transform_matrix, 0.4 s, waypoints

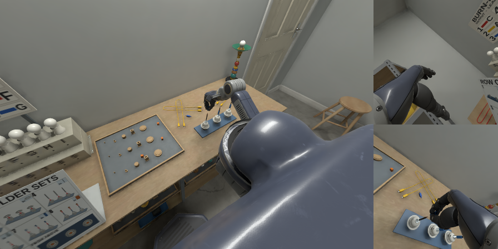R 420 -536 204, 4 -2 -100, 96 -26 4, 0, tips 15 39 124, 24 52 125, 6 56 125, -10 43 55, -22 42 50. L 398 457 392, 34 71 -62, -45 -46 -77, 96, tips 15 12 123, 21 -106 124, 4 -106 125, -13 -107 122, -28 -104 102. Base. Head -43 49. Camera 89 -54 718, 48 -45 -76, -68 -73 0
right matrix: 0.260 0.965 0.040 0.420 0.965 -0.260 -0.016 -0.536 -0.005 0.043 -0.999 0.204; gripper: 0.000; thumb: 0.015 0.039 0.124; index: 0.024 0.052 0.125; middle: 0.006 0.056 0.125; ring: -0.010 0.043 0.055; little: -0.022 0.042 0.050
left matrix: 0.825 -0.454 0.336 0.398 -0.539 -0.456 0.708 0.457 -0.169 -0.766 -0.621 0.392; gripper: 0.096; thumb: 0.015 0.012 0.123; index: 0.021 -0.106 0.124; middle: 0.004 -0.106 0.125; ring: -0.013 -0.107 0.122; little: -0.028 -0.104 0.102
base: 0.000 0.000 0.000
head: -0.751 0.857

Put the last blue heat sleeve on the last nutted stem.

right matrix: 0.260 0.965 0.014 0.417 0.965 -0.260 0.009 -0.531 0.012 0.011 -1.000 0.179; thumb: 0.016 0.046 0.122; index: 0.023 0.049 0.124; middle: 0.006 0.052 0.123; ring: -0.011 0.042 0.056; little: -0.021 0.042 0.050
left matrix: 0.825 -0.455 0.336 0.398 -0.539 -0.456 0.708 0.457 -0.169 -0.765 -0.621 0.393
base: 0.000 0.000 -0.001
head: -0.752 0.857
